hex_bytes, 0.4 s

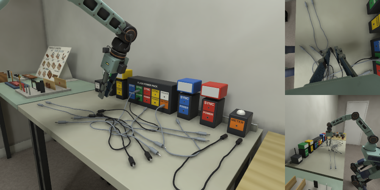R -165 217 791, -36 91 22, 51 0 86, 22. Base. Camera 312, 0 27 96, 100 -2 0

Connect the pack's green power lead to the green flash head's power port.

7B17948FB9407FB541D7B800800800
